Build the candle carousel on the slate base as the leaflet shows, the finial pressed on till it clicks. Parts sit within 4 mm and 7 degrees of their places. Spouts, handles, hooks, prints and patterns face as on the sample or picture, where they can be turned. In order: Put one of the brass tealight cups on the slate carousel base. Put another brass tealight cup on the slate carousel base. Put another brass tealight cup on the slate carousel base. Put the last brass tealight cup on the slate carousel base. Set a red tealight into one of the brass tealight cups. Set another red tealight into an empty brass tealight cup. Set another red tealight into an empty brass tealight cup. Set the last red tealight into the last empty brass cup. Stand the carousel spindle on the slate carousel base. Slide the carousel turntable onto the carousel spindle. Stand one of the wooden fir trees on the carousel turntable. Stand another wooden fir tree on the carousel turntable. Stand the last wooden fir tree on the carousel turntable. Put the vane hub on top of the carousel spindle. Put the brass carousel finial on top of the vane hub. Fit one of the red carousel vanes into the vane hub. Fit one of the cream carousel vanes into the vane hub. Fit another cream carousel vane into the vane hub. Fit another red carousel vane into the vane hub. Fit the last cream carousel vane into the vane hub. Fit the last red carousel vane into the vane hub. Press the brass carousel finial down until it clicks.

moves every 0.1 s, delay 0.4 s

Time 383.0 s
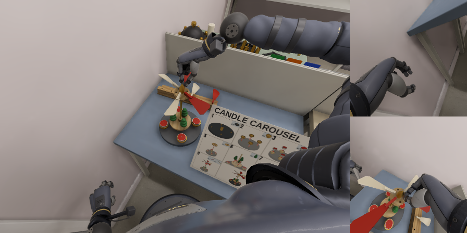C555 R509593352488597481409498542000t515538624i517555625m507544569r490541562l479539555e608544316 L430684274489597523543526413030t515476624i523431625m507431625r490460566l479461560e434616166 E479555

R516501543r500500502e490497508
R514507537503500499500r500499501l500500502
R511518531503501499500r500499501l500500501
R510530527503501499500
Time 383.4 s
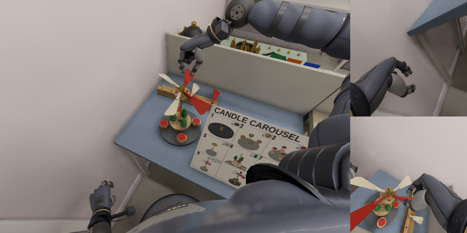C555 R513588363489598483409497542007t515531624i516562625m507544573r490541564l478539557e606543318 L430684274489597523543526413030t515476624i523431625m507431625r490460566l479461560e434616167 E479555

R508540523503501499500
R507546518503501499500
R505550513504501499500e494517506
R503552510504501500500e494517504
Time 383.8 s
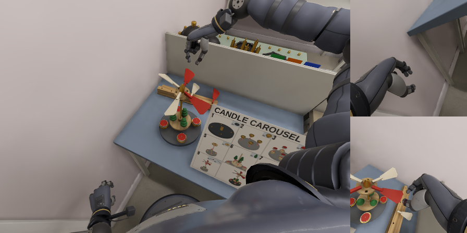C555 R519591379490599487410496543007t515531624i516563626m507543574r490540566l479539559e602543321 L430684274489597523543526413030t515476624i523431625m507431625r490460566l479461560e434616166 E479555

R502553507504501500500e494519503
R502553504503501499500e493521503
R502551502503501499500e492521504
R501548502503501499500e491521504
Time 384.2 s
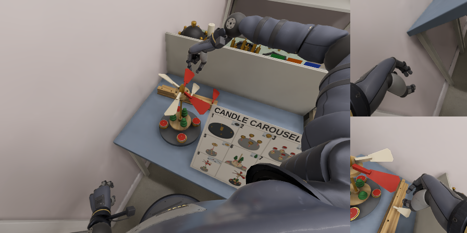C555 R522610387491599491410496544007t515531624i516563626m507543574r490540566l479539559e599551324 L430684274489597523543526413030t515476624i523431625m507431625r490460566l479461560e434616166 E479555

R500538501e493518501
R500528500502500500500e494514501
R500515499
R500505500
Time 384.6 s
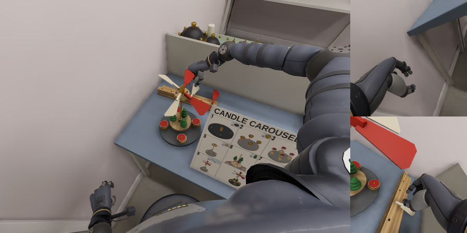C555 R523636390492600496411495545007t515531624i516563626m507543574r490540566l479539559e595562326 L430685274489597523543526413030t515476624i523431625m507431625r490460566l479461560e434617166 E479555

hold
hold
hold
hold
